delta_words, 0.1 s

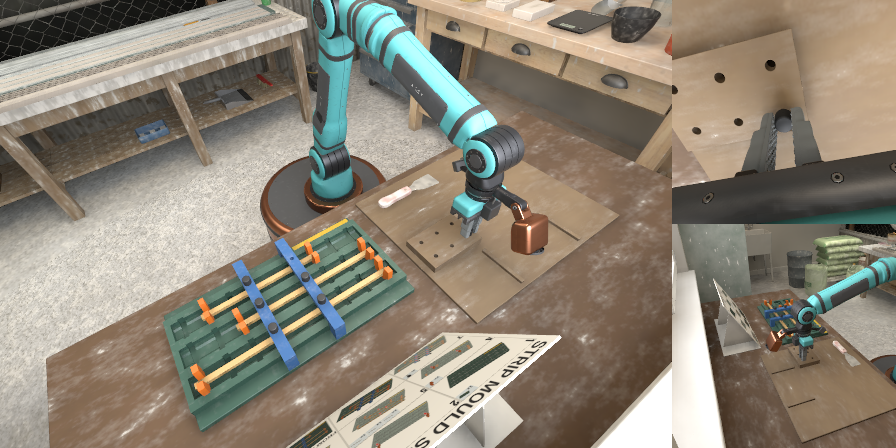R 259 642 539, 0 100 0, 84 0 54, 16. Base. Camera 695, -7 74 67, 100 9 0

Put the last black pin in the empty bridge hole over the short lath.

R up 4 tipaway 0 close 16 B500500500
